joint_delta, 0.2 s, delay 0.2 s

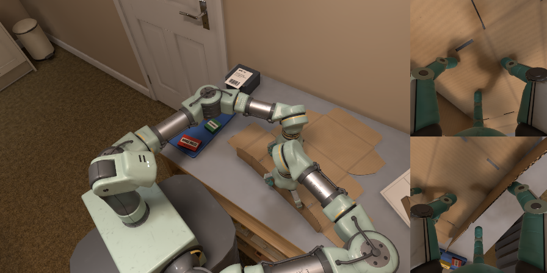R joints 94 32 -87 117 -127 107 46, 452 -95 77, 14 7 -99, -98 -9 -15, 101, tips 0 -53 147, 68 23 147, -44 26 147. L joints 90 8 -92 69 -123 106 27, 564 6 16, -1 0 -100, 100 0 -1, 90, tips 0 53 146, 45 -25 146, -46 -28 145. Torso joints 243. Base. Camera 62 -367 978, 27 55 -79, 79 -59 -14

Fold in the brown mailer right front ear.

R524582542692535558601489t500500500i479503500m499500500 L480496493485501492493497t500498500i499500501m502503501 B500500500
